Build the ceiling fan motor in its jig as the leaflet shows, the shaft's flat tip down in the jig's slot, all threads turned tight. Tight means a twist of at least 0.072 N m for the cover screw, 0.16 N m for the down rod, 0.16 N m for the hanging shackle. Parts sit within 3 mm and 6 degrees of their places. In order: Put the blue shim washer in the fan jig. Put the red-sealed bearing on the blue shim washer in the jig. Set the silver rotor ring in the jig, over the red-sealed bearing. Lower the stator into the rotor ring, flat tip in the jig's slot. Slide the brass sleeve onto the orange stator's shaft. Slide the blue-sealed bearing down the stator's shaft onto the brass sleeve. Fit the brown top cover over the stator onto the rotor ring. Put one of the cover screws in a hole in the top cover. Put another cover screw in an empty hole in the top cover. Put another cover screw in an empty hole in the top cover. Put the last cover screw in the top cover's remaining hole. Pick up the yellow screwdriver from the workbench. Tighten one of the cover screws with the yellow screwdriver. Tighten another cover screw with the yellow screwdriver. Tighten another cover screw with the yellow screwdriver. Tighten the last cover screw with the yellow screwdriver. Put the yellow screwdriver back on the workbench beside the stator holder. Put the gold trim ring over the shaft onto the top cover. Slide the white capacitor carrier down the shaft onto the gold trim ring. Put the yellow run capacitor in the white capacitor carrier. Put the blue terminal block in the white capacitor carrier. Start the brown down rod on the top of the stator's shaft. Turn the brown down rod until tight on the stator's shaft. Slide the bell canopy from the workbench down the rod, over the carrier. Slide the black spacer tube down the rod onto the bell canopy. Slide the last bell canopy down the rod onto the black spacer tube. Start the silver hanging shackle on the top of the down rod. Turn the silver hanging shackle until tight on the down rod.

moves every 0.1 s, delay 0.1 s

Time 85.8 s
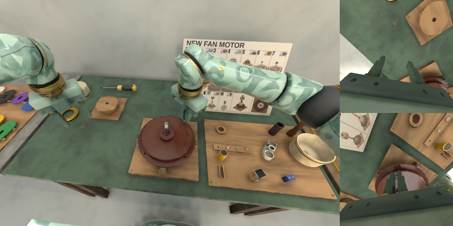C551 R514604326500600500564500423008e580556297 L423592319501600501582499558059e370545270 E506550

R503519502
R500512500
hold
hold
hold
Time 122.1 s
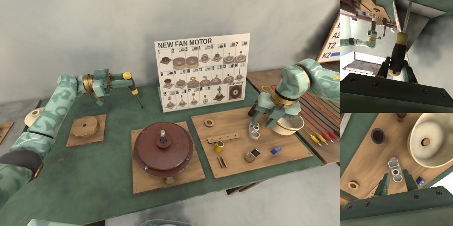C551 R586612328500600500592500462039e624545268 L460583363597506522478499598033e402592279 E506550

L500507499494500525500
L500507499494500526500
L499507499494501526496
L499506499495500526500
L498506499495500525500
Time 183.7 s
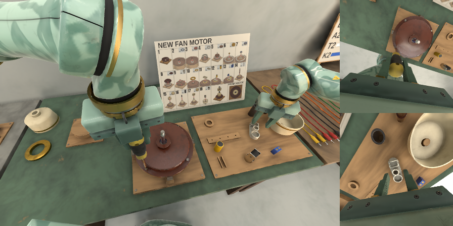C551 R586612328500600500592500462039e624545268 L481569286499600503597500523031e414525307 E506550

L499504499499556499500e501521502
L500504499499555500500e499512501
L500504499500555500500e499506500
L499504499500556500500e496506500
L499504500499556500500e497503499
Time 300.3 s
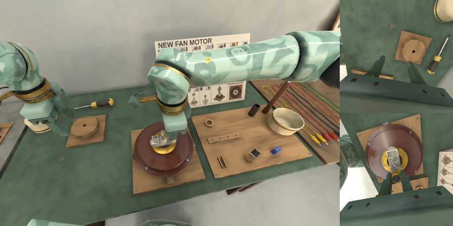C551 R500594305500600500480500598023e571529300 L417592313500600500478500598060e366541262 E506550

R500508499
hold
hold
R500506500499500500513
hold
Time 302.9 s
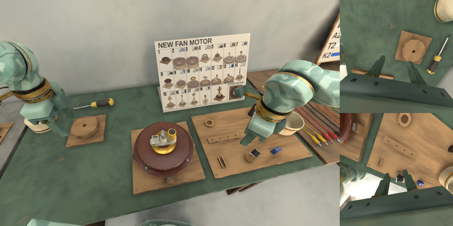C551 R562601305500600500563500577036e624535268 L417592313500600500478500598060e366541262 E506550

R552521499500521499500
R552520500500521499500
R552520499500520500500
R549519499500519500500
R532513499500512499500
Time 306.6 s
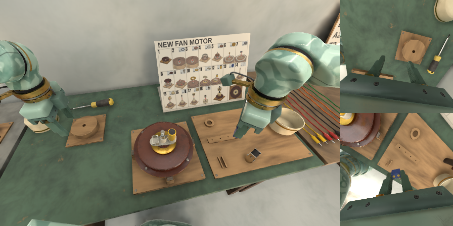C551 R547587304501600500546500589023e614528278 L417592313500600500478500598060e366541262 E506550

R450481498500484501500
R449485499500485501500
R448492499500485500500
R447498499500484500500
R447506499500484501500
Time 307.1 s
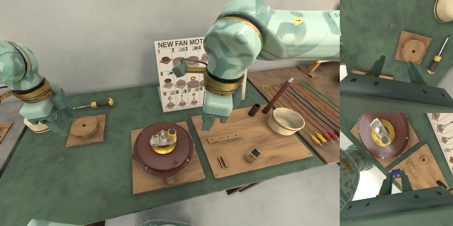C551 R520577303501600499519500598023e592521292 L417592313500600500478500598060e366541262 E506550

R448511499500484501500
R449516499500484501500
R452516500501485501500
R466512500501489501500
R483507500
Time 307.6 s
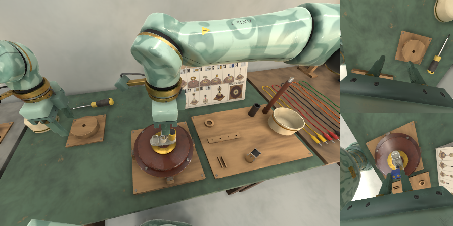C551 R494582302501600499490501600023e565522299 L417592313500600500478500598060e366541262 E506550

hold
R500502500500500500500
hold
hold
R499510500507499493500
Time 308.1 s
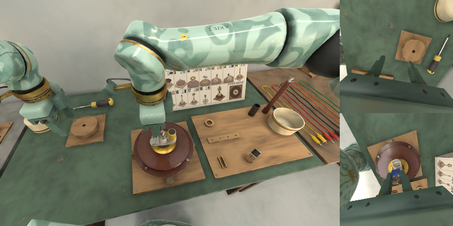C551 R489584302500600500485500599023e561523300 L417592313500600500478500598060e366541262 E506550

R497519500513499486500
R495522500517498482500
R495520500516499482500
R498514500511499489500
R500508500
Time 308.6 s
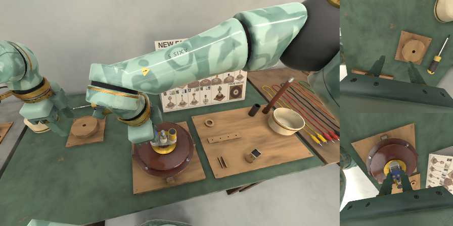C551 R488592303522595520482484597023e545519297 L417592313500600500478500598060e366541262 E506550

R501506499500500500500
R500507499
hold
hold
R499502498500497500500
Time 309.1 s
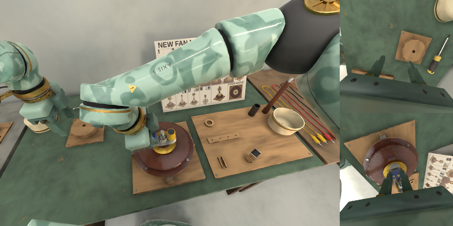C551 R487595303526594523481481596023e541519297 L417592313500600500478500598060e366541263 E506550

R498503496499495501500
R499503497493496508500
R501504500487498514500
R502504502483499518500
R502504502484500516500
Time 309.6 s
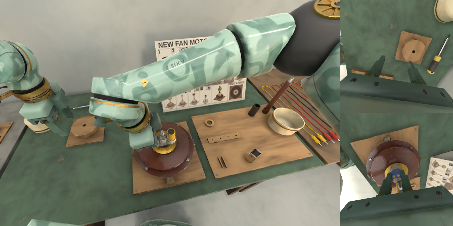C551 R487595302515598516477488597023e548522299 L417592313500600500478500598060e366541262 E506550

R502504501490500510500
R501504501496500504500
R500503500
hold
hold
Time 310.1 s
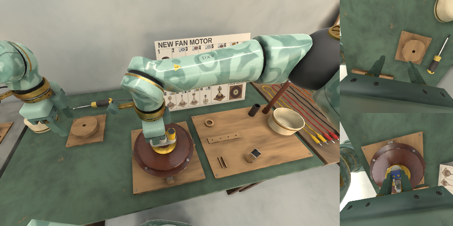C551 R488597303500600500478500598023e559530301 L417592313500600500478500598060e366541262 E506550

R501505499
R501508499
hold
hold
hold
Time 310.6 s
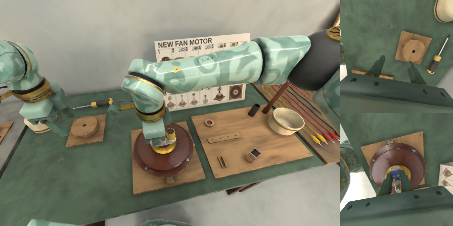C551 R488598303500600500478500598023e559530301 L417592313500600500478500598060e366541263 E506550

R501505500500500500512
hold
hold
hold
hold
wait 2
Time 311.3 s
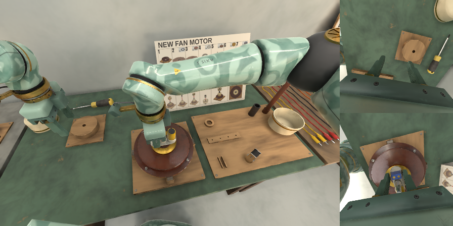C551 R488599303500600500478500598035e559531301 L417592313500600500478500598060e366541262 E506550

R502485499500500500503
R507471499500500500507
R524472501
R541484503500500500505
R551494503e549497492
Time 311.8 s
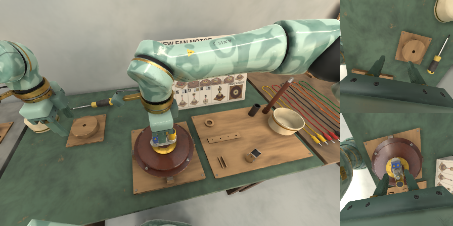C551 R495589303500600501478499598047e564525300 L417592313500600500478500598060e366541263 E506550

R554500503499500500505
R554503503
R554504503500500499505
R555505503500500499500
R555505503500500499503
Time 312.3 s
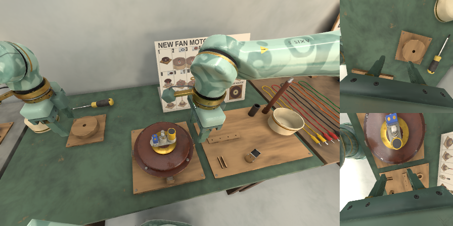C551 R522589305499600500478499598057e590525294 L417592313500600500478500598060e366541262 E506550

R555506503
R555505503
R555505503
R555506503
R554506503
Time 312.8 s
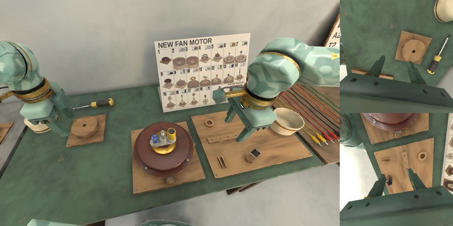C551 R550591307499600500478499598060e613526278 L417592313500600500478500598060e366541262 E506550

R551505503499500499500
R533504501
R513503500
hold
hold
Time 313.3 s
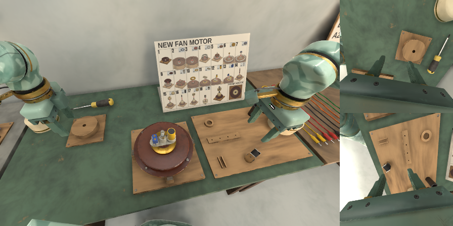C551 R567593308500600499478500598060e624527266 L417592313500600500478500598060e366541263 E506550

B500500501
B497497510
B492492526
R500500499 B487486544
B484482557
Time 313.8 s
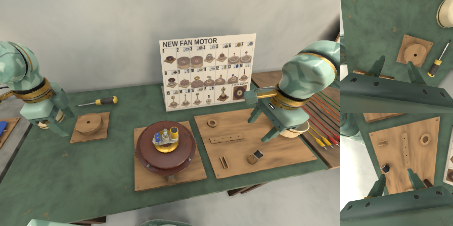C551 R567593308500600499478501598060e624527264 L417592313500600500478500598060e366541265 E506550

B482480565
B481480566
B483481560
B486485548
B491490532
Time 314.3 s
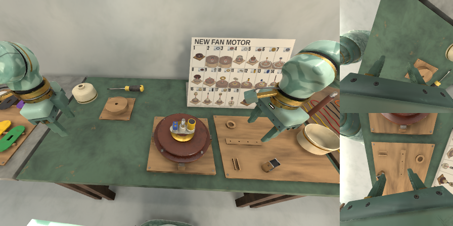C551 R567593308500600500478500598060e624527266 L417592313500600500478499598060e366541263 E506550

hold
hold
hold
hold
hold
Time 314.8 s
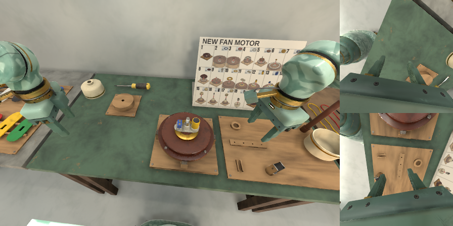C551 R567593308500600499478501598060e624527266 L417592313500600500478500598060e366541262 E506550

hold
hold
R520494506500507500496 L494505522499510509497
R540488511500513500491 L488508544498520517495
R551485515500516501500 L487510556499525522500
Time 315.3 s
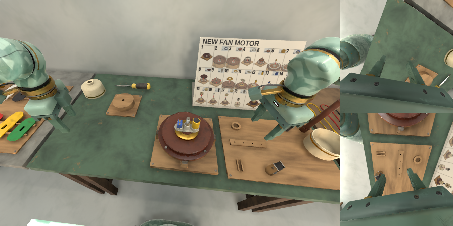C551 R572591310500600500484500599060e625527265 L415593319492600500487499599055e368541266 E506550

R551486515500516500486 L487509557501526522497
R550484514500517500500 L486509557504526522500
R549484514500517499495 L486508558506526522500
R550485514500517499500 L487508560508526521500
R550485515500516499497 L489507561510526520500
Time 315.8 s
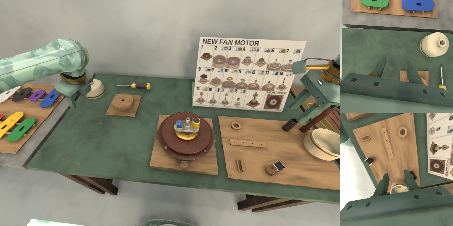C551 R598583318500600499514501599041e630527254 L408597348457589514532501595052e381547287 E506550

R550486514500516500500 L489507561512526519500e515516511
R550486515501516500500 L490506561514526519497e512512508
R550487515501516499500 L491506561516526518500
R550487515500517499500 L493506557516525515500
R550488515500517499500 L495503537511517509500
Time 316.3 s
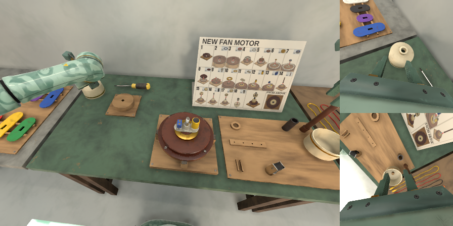C551 R624575326499600500542501591038e630525253 L402601380446566552570500572049e389555293 E506550

R547489514500515499500 L498501514505508504500
R531494509500509499500 L500499502
R512498503
hold
R499501500501500499500
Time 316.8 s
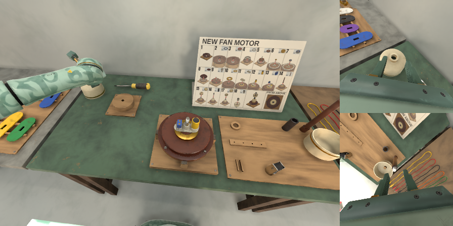C551 R640571331499600499557501582038e626523260 L401601386448559562577500564049e390557293 E506550

hold
hold
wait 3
R499501500 L499501500
hold
hold
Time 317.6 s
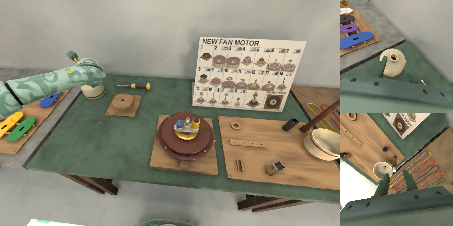C551 R639572331500600500557500582038e626523260 L401601386448559562577500564049e390557293 E506550

R500500500
hold
R499507498
R496519497
R496527497
R498529498
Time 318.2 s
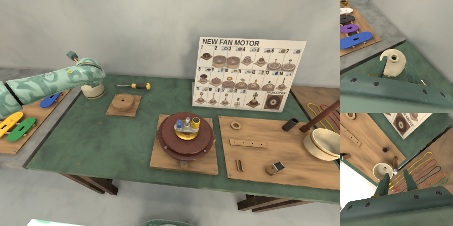C551 R638576331500600500557500582038e627524259 L401601386448559562577500564049e390557293 E506550

R499528499
R500528499
R500522499
R500512499
L500501499
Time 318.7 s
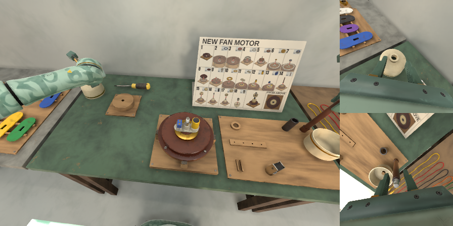C551 R638589330500600500557500582038e629530258 L401601386448559562577500564049e390557293 E506550

hold
R500500500500500500462
hold
hold
hold
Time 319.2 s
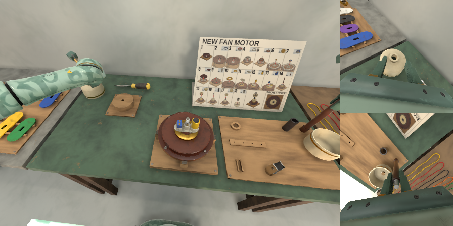C551 R638589330500600500557500582018e629530259 L401601386448559562577500564049e390557293 E506550

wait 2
R500487499
R498473499500501500500
R488462498500505500500
R477460496500509500500
R464465494500511500500
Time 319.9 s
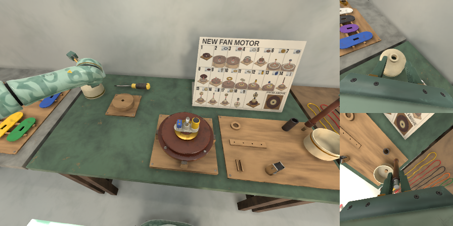C551 R634575330500600500563500578018e628525257 L401601386448559562577500564049e390557293 E506550

R456472493500512500500e499485494
R451476492500512500500e498486497
R450476492500512501500e496486501
R450477492500512501500
R450477492500512501500
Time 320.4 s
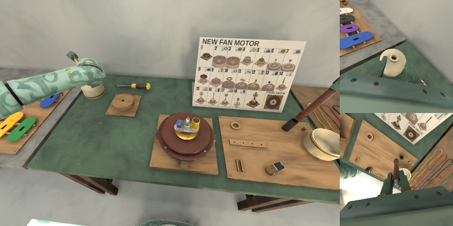C551 R612563326500600500577500564018e628520256 L401601386448559562577500564049e390557293 E506550

R450476492500512500500
R450476492500512500500
R449478492500512501500
R449480492500512501500
R448484492500512501500
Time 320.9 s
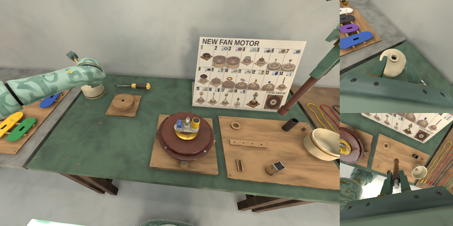C551 R587551322500600500589500546018e623513260 L401601386448559562577500564049e390557293 E506550

R447488492500512500500
R445494492499512501500
R445498492499512501500
R445502492500511501500
R445504491500511500500
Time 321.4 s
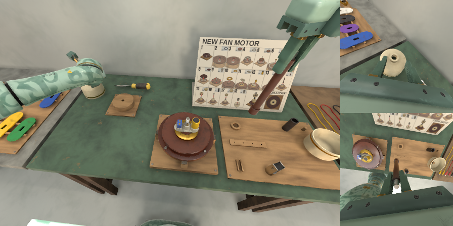C551 R559546318500600500597500526018e613509271 L401601386448559562577500564049e390557293 E506550

R445505491500512500500
R445505492500512501500
R445506492500512501500
R445506491500512501500
R444506491500512501500
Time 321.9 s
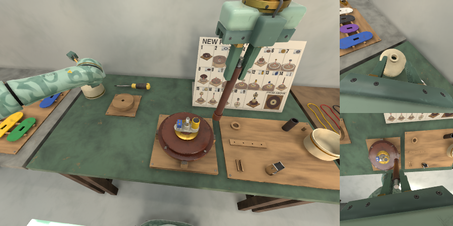C551 R528549313501600500600499503018e594509287 L401601386448559562577500564049e390557293 E506550

R447505492500511501500
R463504495500508501500
R482502497
R495501499
hold
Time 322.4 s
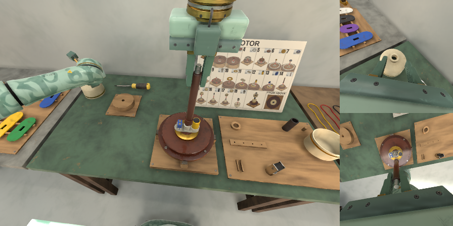C551 R513550311500600500600500491018e581510292 L401601386448559562577500564049e390557293 E506550

hold
hold
R501502510501500499500
R503504519
R503505515
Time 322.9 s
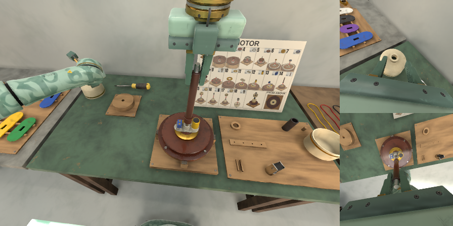C551 R513550314500600501600500491018e581510293 L401601386448559562577500564049e390557293 E506550

R501505505
R500508500
R500511499
R500513499
R500512499
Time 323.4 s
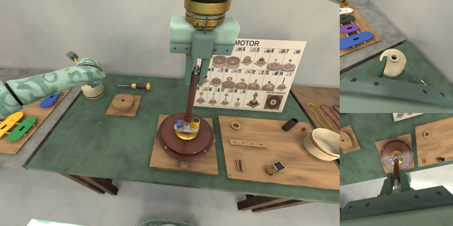C551 R513555317500600501600500491018e581512294 L401601386448559562577500564049e390557293 E506550

R500508499
hold
hold
hold
R500506500500521500500
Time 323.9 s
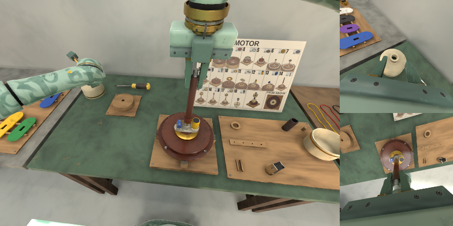C551 R513556317500600501600500491018e581513294 L401601386448559562577500564049e390557293 E506550

R500506500500543500500
R500506500500553500500
R500506500500553500500e498514505
R500506500500553501500e499515505
R500506499500553501500
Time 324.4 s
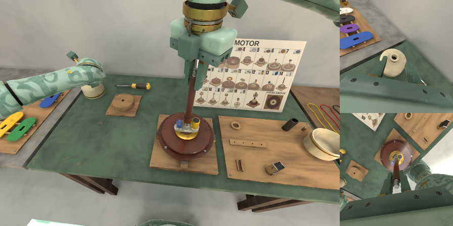C551 R513556317501600501566500425018e580516295 L401601386449559562577500564049e390557293 E506550

R500506499500553501500
R500506500499553501500
R500506500499553501500
R500506500499554501500
R500506499500554501500
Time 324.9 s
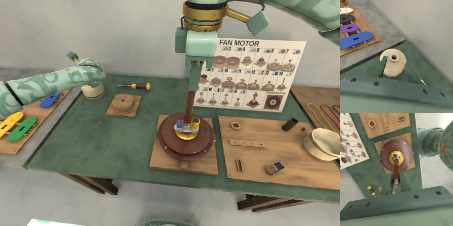C551 R513556317501600500469500405018e579522297 L401601386448559562577500564049e390557293 E506550

R500506499500553501500
R500506500500551501500e498518504
R500506500500548501500e492530507
R500506500499534501500e492529506
R499506500
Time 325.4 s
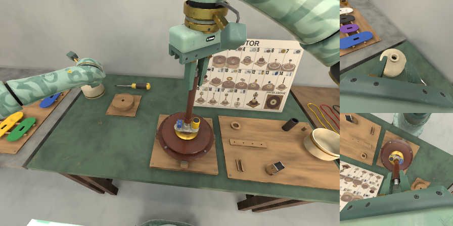C551 R513556317501600499409500458018e576531299 L401601386449559562577500564049e390557293 E506550

hold
R500506499500501501500
hold
hold
R499506499500500501512
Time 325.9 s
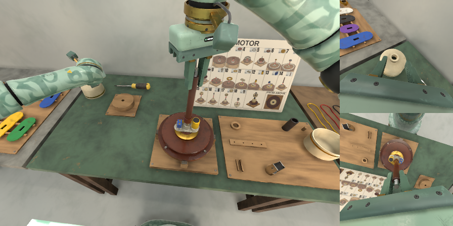C551 R513556317500600499408500462018e576532300 L401601386448559562577500564049e390557293 E506550

hold
hold
hold
R501501499500498500500
R501501500500481499500
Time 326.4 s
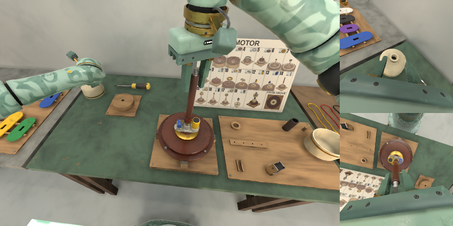C551 R513557317500600499408499461030e576533300 L401601386448559562577500564049e390557293 E506550

R500501500500459499500e506480496
R500500500500446500500
R500500498500442500500
R500501499500442500500
R500501500500442500500
